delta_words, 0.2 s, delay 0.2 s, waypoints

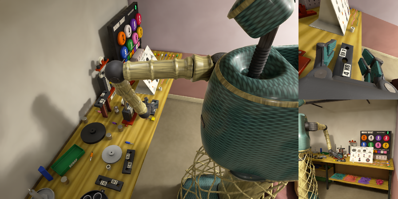R -49 1123 1137, 23 45 86, 97 0 -26, 76. Base. Camera 1194, -5 69 72, 100 7 0

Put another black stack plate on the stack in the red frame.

R down 20 tipaway 0 B500500501
